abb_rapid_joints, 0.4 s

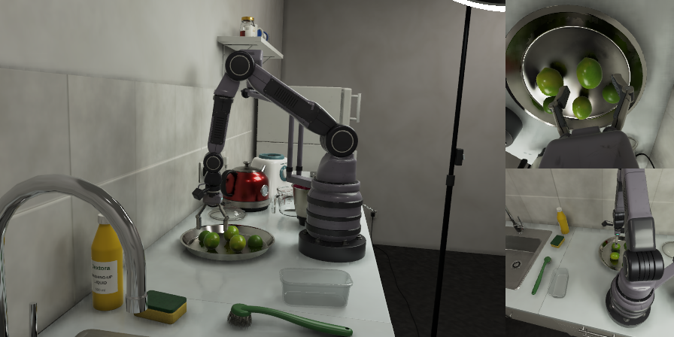R joints 31 51 121 -2 8 -76, 314 -189 69, 0 0 -100, 73 -69 0, 69. Camera 937 919 457, -56 -81 -16, -83 56 3
MoveAbsJ [30.9,51.1,121.0,-1.5,7.9,-75.9], vmax, fine, tool0;
g_MoveTo 69.0;

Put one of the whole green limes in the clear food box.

MoveAbsJ [30.8,56.2,119.6,-2.6,4.2,-74.2], vmax, fine, tool0;
g_MoveTo 58.0;
